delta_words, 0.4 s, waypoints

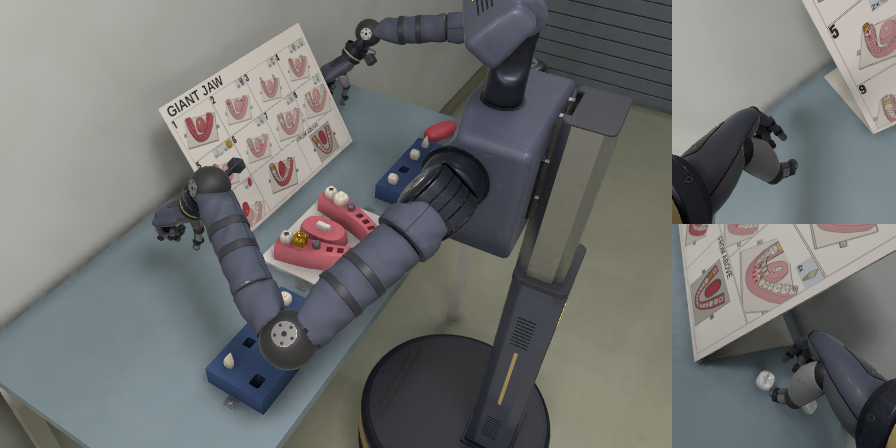R -5 957 1559, 1 100 -1, -98 0 -20, 27, tips 15 18 125, 15 76 126, 6 44 74, -10 40 66, -21 39 59. L -302 893 920, 0 100 0, 87 0 -49, 20, tips 15 -22 124, 15 -71 125, 7 -43 74, -10 -40 66, -21 -39 60. Base. Camera 1020, 0 68 74, 100 -1 0

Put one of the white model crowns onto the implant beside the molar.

R right 4 down 27 near 1 cw 3t500500500i500500500m500500500r500500500l500500500 L right 1t500500500i500500500m499500501l501500500 B500500500
